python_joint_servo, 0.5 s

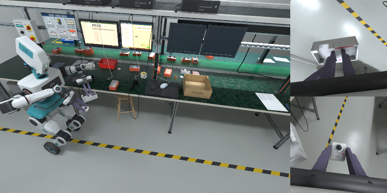R joints 126 38 -109 115 -98 60 -117, 534 -85 924, 61 22 -76, 33 -94 0, 44. L joints 97 33 -66 107 87 -94 -141, 484 70 940, 37 -25 -90, 57 82 0, 18. Torso joints 176. Base. Camera 1299 -796 1838, -23 73 -64, 95 32 3
right.servo_j([2.203, 0.662, -1.897, 2.006, -1.714, 1.054, -2.045])
right.gripper.move(0.044)
left.servo_j([1.701, 0.584, -1.159, 1.866, 1.524, -1.644, -2.464])
left.gripper.move(0.018)
torso.move(0.176)
base.move(0.000, 0.000, 0.000)

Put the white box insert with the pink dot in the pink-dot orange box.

right.servo_j([2.203, 0.659, -1.895, 2.006, -1.713, 1.055, -2.043])
right.gripper.move(0.034)
left.servo_j([1.699, 0.589, -1.157, 1.869, 1.526, -1.644, -2.466])
left.gripper.move(0.010)
base.move(0.140, 0.016, 0.237)
